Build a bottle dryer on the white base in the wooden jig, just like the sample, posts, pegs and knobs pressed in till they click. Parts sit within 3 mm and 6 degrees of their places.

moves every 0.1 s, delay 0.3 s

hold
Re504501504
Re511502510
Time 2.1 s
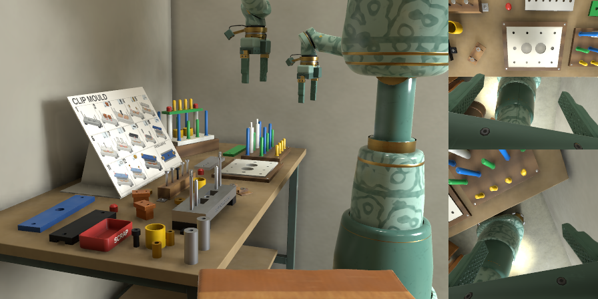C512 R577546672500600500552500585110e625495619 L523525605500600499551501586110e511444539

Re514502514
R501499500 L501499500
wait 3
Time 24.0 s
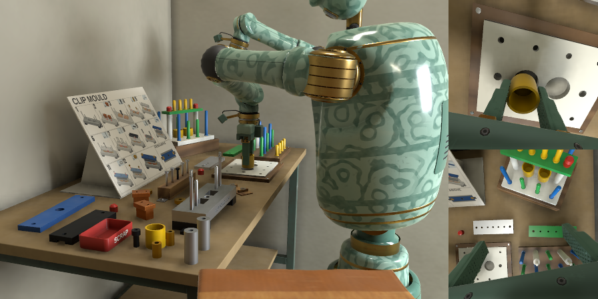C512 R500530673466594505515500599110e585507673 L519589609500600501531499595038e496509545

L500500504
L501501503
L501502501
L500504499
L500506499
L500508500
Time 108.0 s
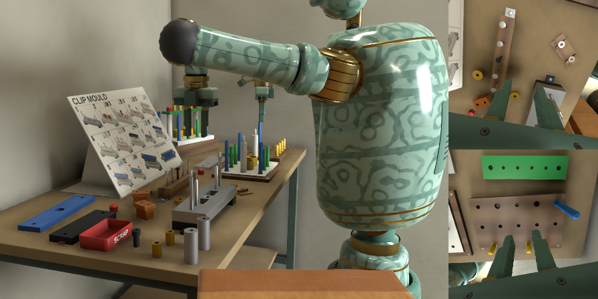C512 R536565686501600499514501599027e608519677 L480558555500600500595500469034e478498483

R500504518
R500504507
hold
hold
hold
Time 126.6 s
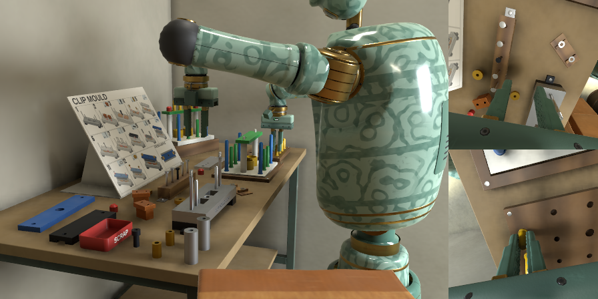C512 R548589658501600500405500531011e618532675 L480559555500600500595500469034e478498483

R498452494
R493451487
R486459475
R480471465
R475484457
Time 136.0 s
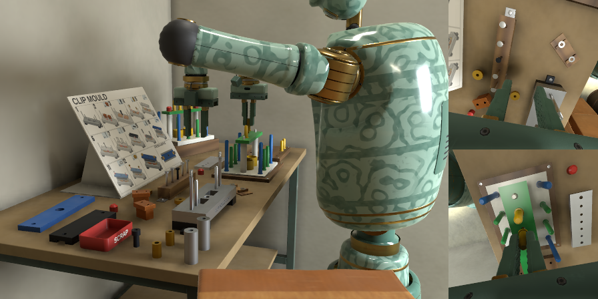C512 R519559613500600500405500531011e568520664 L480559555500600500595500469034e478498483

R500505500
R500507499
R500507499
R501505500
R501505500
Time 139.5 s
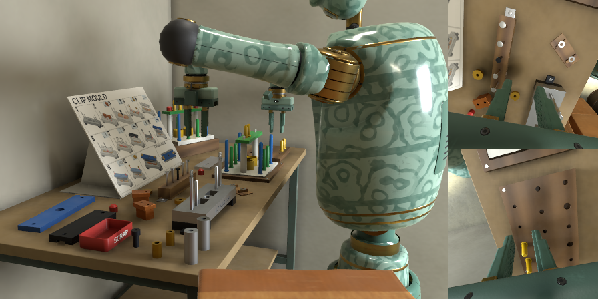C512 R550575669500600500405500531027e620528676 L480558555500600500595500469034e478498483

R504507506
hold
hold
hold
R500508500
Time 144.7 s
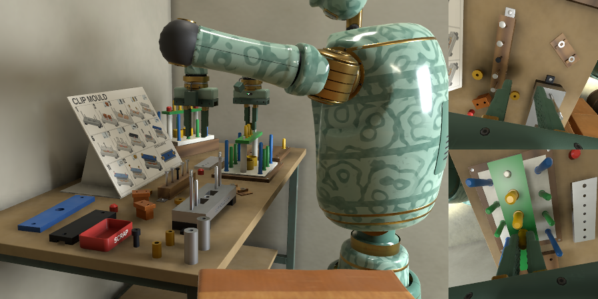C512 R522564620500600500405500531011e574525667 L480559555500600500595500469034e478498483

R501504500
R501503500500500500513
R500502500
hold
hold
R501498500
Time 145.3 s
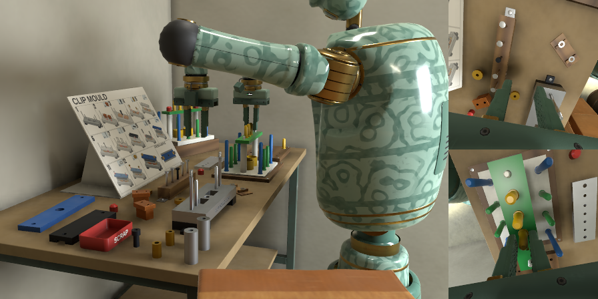C512 R522564620500600500405500531024e574525667 L480559555500600500595500469034e478498483

R501492500
R501485501
R505480509
R511480519e516489509
R518492531e529500513
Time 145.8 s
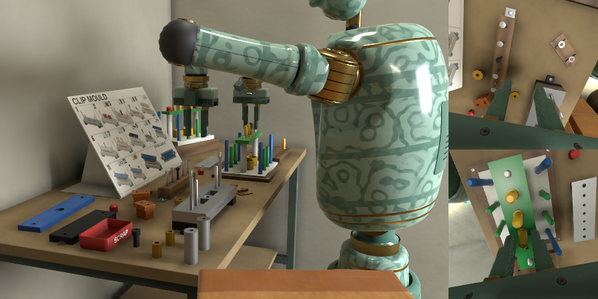C512 R522562620500600500405500531024e574524667 L480558555500600500595500469034e478498483

R522507540500500500503
R523515543
R523516544
R523515543
R523515543
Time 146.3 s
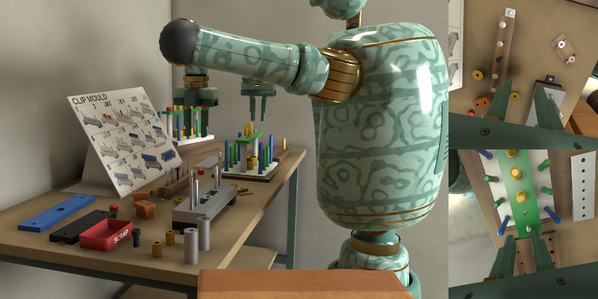C512 R530559634500600500405500531027e585522673 L480558555500600500595500469034e478498483

R523515543
R523515543e537507500
R523515543
R523515543
R523514543
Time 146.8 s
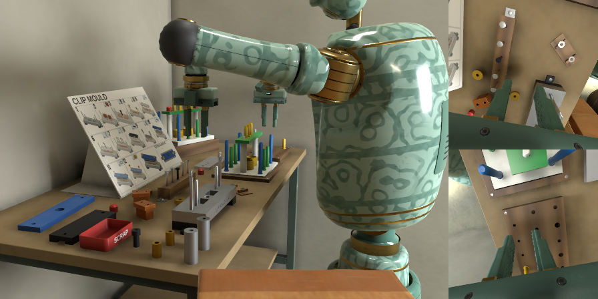C512 R542567658500600500405500531027e608527676 L480558555500600500595500469034e478498483

R523515543
R521514540
R519513536
R514512525
R508510514
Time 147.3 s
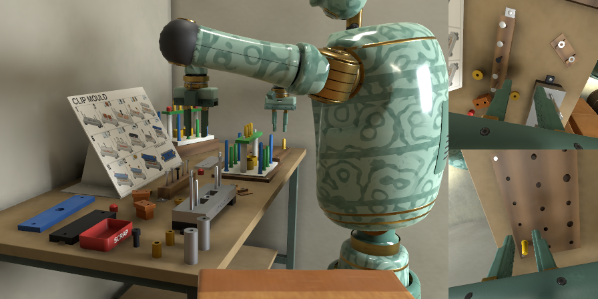C512 R554576681500600500405500531027e625527675 L480558555500600500595500469034e478498483

R503506505
hold
hold
hold
R500508500
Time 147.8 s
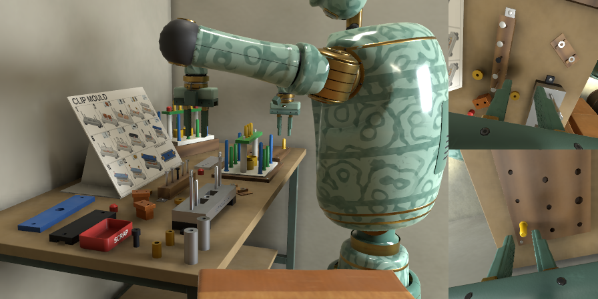C512 R559581691500600500405500531027e630526674 L480559555500600500595500469034e478498483

R500516500
R500520500
R500517500
R500511499
hold
hold
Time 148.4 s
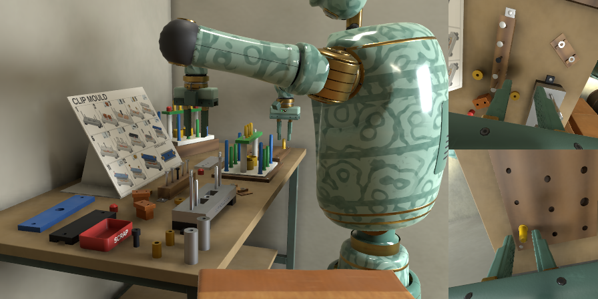C512 R559585691500600500405500531027e629527674 L480559555500600500595500469034e478498483

R501499500500500500473
hold
hold
hold
R500498499
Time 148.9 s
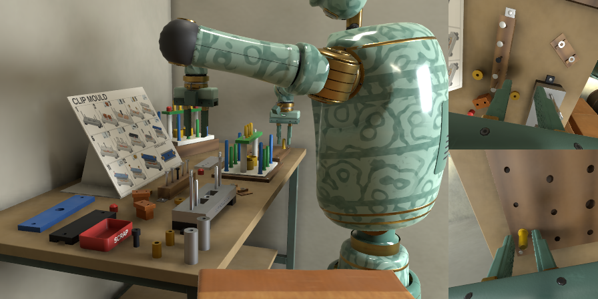C512 R559589691500600500405500531014e629528674 L480559555500600500595500469034e478498483

R500491499
R498483496
R491478483
R484477469
R479477460
R477477456
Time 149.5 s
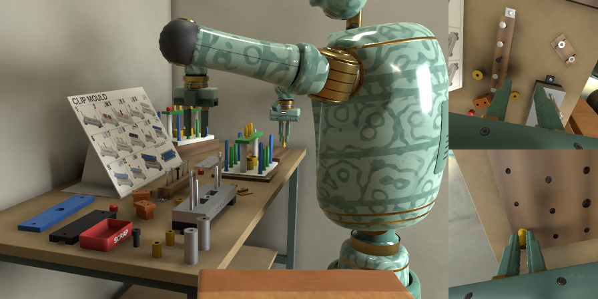C512 R559586690500600500405500531011e629527674 L480559555500600500595500469034e478498483

R476477455
R476476456
R477476456
R477476455
R477477456
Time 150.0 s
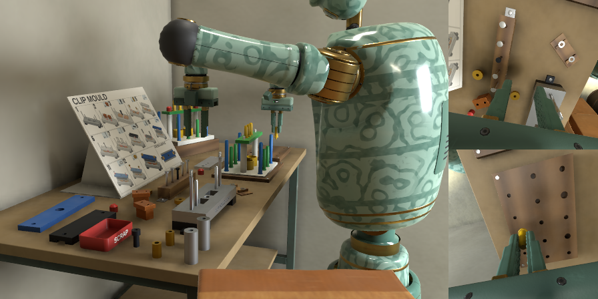C512 R548573670500600501405500531011e619529676 L480559555500600500595500469034e478498483

R476476455
R476476456
R477477456
R478487459
R481498463
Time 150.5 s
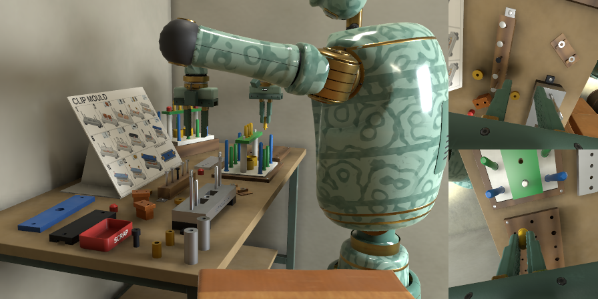C512 R535561646500600501405500531011e598525676 L480559555500600500595500469034e478498483

R489509478e480510491
R496515491
R500511499
hold
R500500500
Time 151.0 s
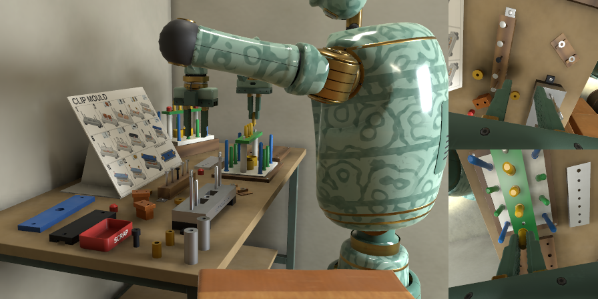C512 R524556627501600501405500531011e579520670 L480559555500600500595500469034e478498483

hold
hold
R501502500
R500504500
R500506500
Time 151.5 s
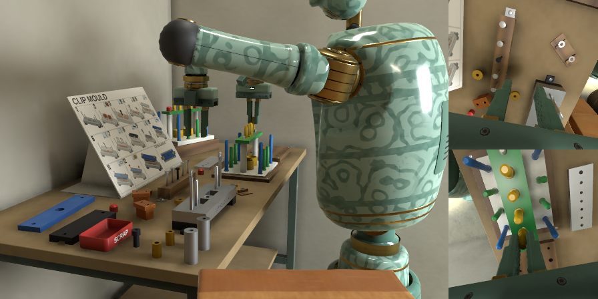C512 R524560627500600500405500531011e579523670 L480559555500600500595500469034e478498483

R500507499
R501505499
R501505499
R500506500
R500507500
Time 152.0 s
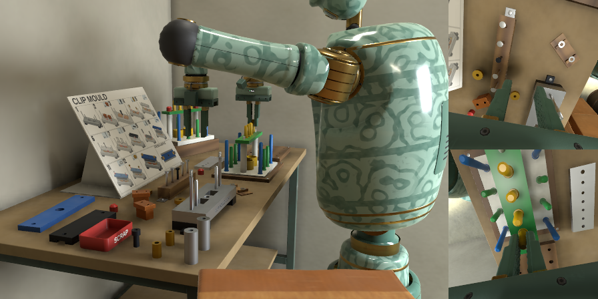C512 R524562627500600500405500531011e579525670 L480558555500600500595500469034e478498483

R500508499
R500508499
hold
R501505500
hold
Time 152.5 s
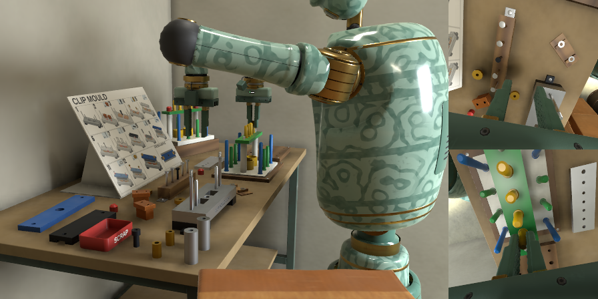C512 R524563627500600501405500531011e579526670 L480558555500600500595500469034e478498483

hold
R500504499
R500503499500500500513
hold
hold
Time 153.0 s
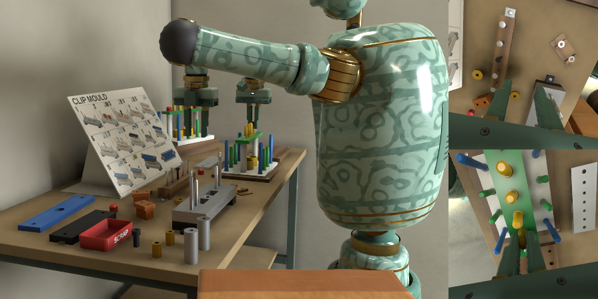C512 R524564627500600500405500531011e580526670 L480558555500600500595500469034e478498483

R501498500
R501497500
R500492500
R499484499
R494474496
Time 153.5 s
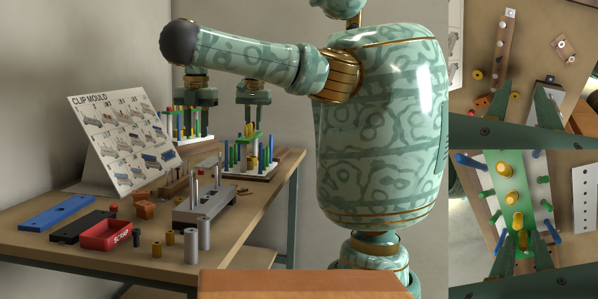C512 R524564627500600500405500531024e580527670 L480558555500600500595500469034e478498483

R487468493500501500500
R479480488500507500500
R472496484500513500500e472496484
R464508481500516500500
R459514478499517500510
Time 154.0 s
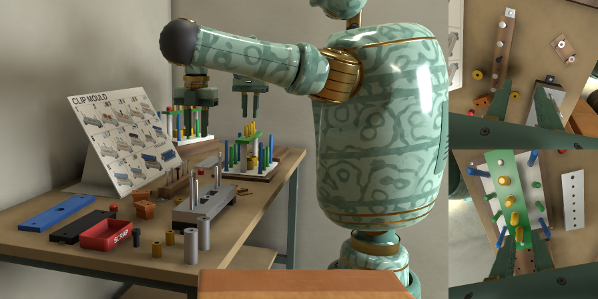C512 R520553625500600501406500533024e576518669 L480558555500600500595500469034e478498483

R457516477500517501500
R458516478500516501500
R463517480500517501500
R468521483500517502500
R473529486500512502500e483522475
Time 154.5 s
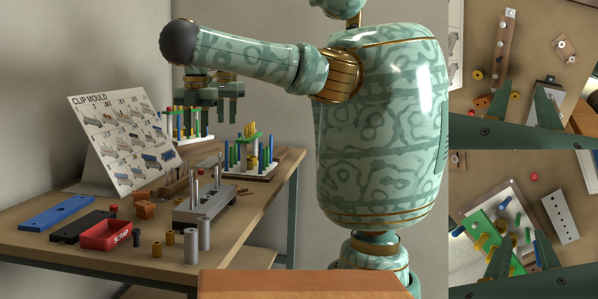C512 R499558614501600500419501559034e558518657 L480559555500600500595500469034e478498483

R478537488500505501500
R485543492500502501500
R492542496
R498534498
R500523499
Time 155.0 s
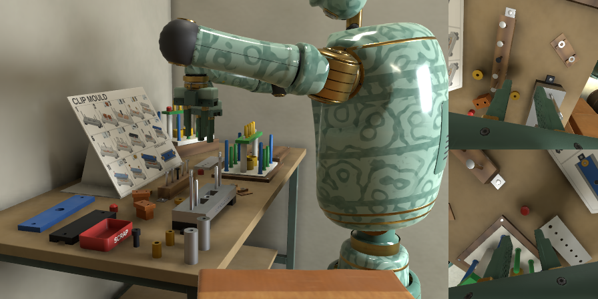C512 R484573606501600500433501574034e547526642 L480559555500600500595500469034e478498483

R500511500
hold
R501500500
hold
hold
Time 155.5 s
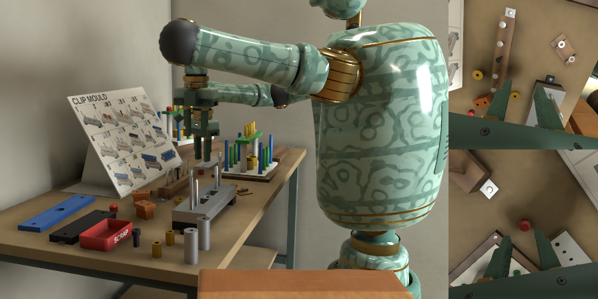C512 R483586606500600500433500575034e547536639 L480559555500600500595500469034e478498483

Re499492503
Re498483505
Re497478505
Re497477505
Re497479503
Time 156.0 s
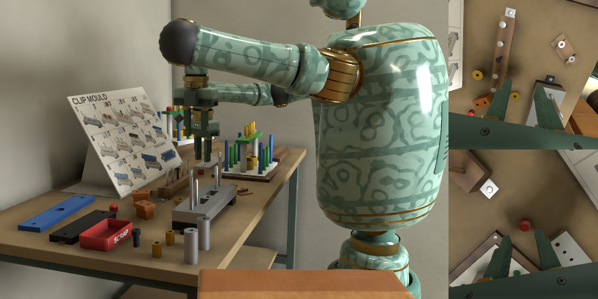C512 R483587606500600500433500575034e547535639 L480559555500600500595500469034e478498483

hold
hold
hold
hold
R499504500
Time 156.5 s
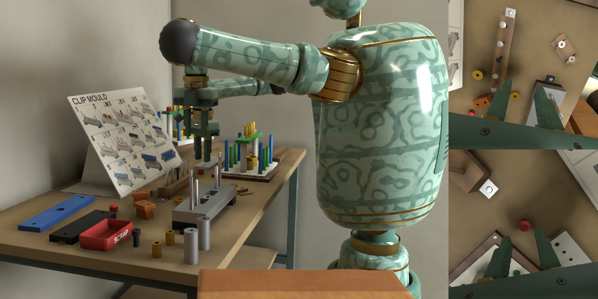C512 R483587606500600500433500575034e546525641 L480559555500600500595500469034e478497483

R497510499
R497516499
R497520499
R499518499
R500513500
R501507500
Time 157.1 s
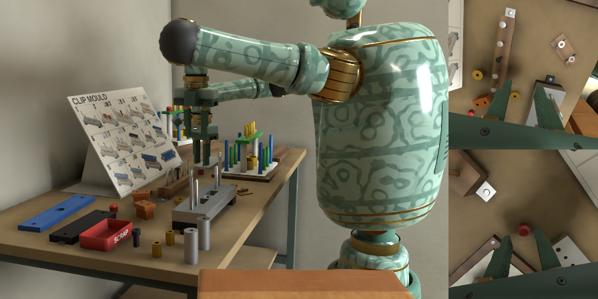C512 R482591606500600500433500575034e546528640 L480559555500600500595500469034e478497483

hold
hold
R500499500500500500466
hold
hold
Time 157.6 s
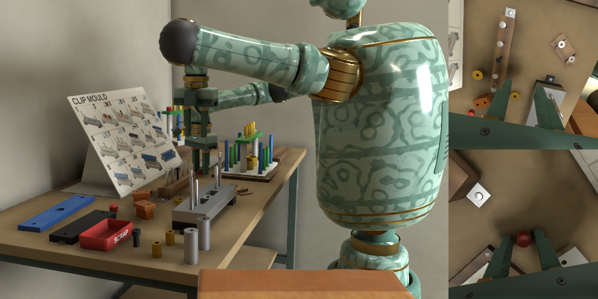C512 R482597605500600500433500575034e546531638 L480559555500600500595500469034e478497483

hold
R501498500
R501492500
R501483500
R501469500
R502458501
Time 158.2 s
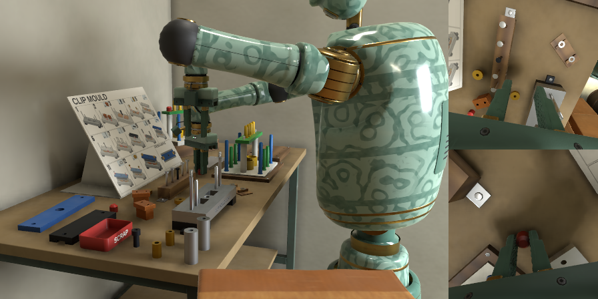C512 R482597605500600500433500575019e545531638 L480559555500600500595500469034e478498483

R509453505
R517454510
R527460516499497499500
R534466521499495499500
R539472524500494499500
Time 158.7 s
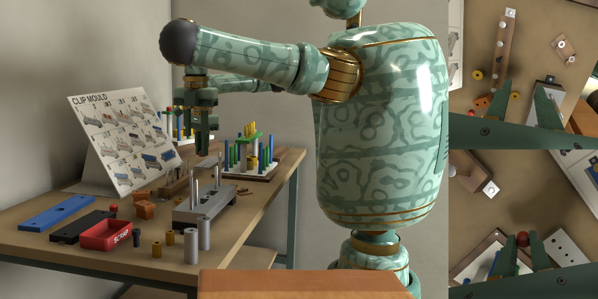C512 R482582606500600500433499575019e546521643 L480559555500600500595500469034e478498483

R541476525500495499500
R542478525500495499500
R542478526500495498500
R542479526500495498500
R541482525500495499500
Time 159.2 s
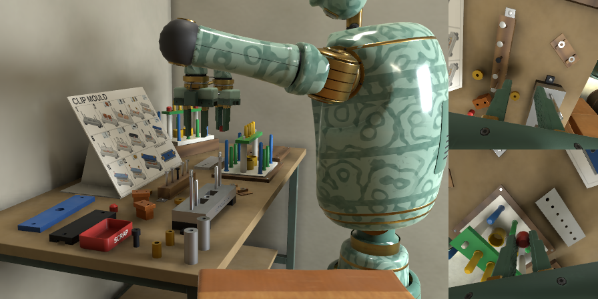C512 R498564616499600500428499570019e561511659 L480559555500600500595500469034e478498483

R536498522500496499500
R529515518500497499500
R517522510
R507519503
R502510500
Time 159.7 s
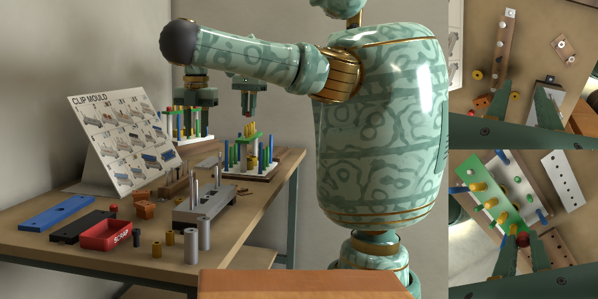C512 R522554631499600500422500563019e582506671 L480558555500600500595500469034e478498483

R500503500
hold
hold
R501503500
R501506500
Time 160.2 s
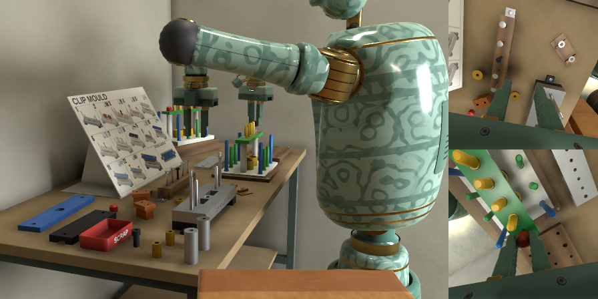C512 R526562633500600500421500562019e587511673 L480558555500600500595500469034e478498483

R501507500
R500507500
R500507500
R500507500
R501508500
R501508500
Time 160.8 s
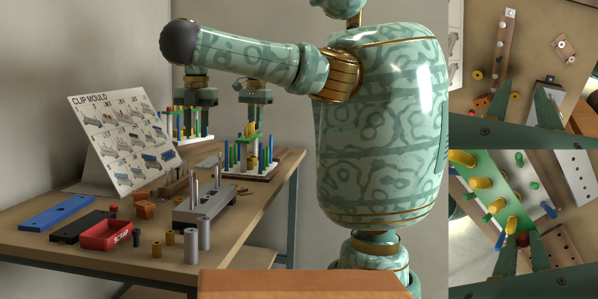C512 R526565633500600500421500562019e587513674 L480559555500600500595500469034e478498483

R501508500
R500507500
hold
hold
R500504500 L494502495
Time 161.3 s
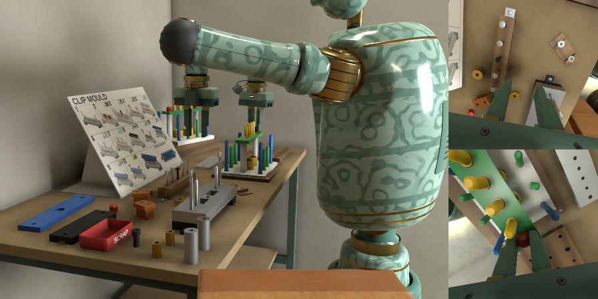C512 R526567633500600500422500562019e587514674 L480558555500600500595500469034e478497483

R500502500500500500513 L487505489
R500501500 L479510480
R500499500 L472513473
R502491500 L467516467
R506485502500502500500 L465517466
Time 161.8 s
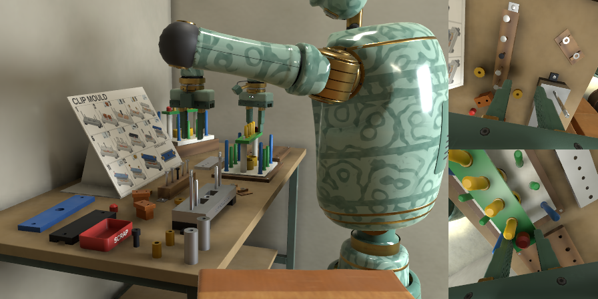C512 R526567633500600500422500562032e587514674 L476560552500600500595500469034e478499481

R518487509500508500500 L464518465
R530491516500514500528 L464517466
R539493521500517500500 L465516466
R542494522500518499500 L464516466
R543494523500519499500 L463518466500500501500
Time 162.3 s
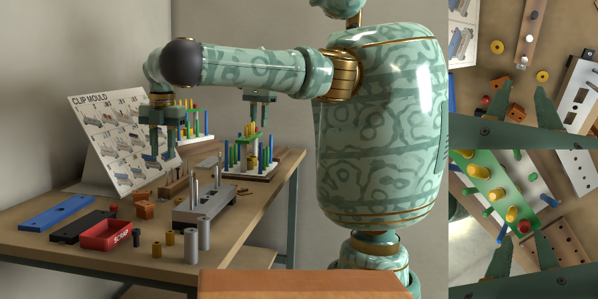C512 R531563636500600500427500568032e591512675 L458570534501600500595499469034e480507467

R543494523500520499500 L464518466
R542494523500519499500 L465517467
R539494520500517499500 L470515471
R530495516500513499500 L480516482
R520497511500509499500 L491515493
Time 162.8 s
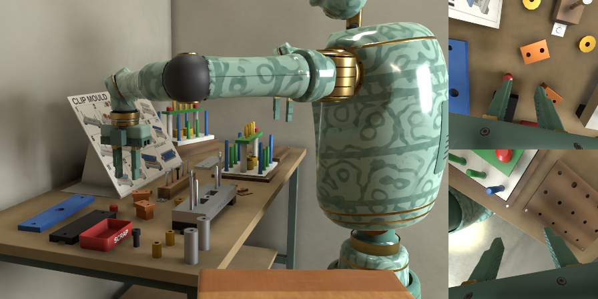C512 R553559648499600500454500589060e617510677 L439579516501600500595499469034e483514460

R510499505500505499500 L498510499
L500503501
R501500500
hold
hold
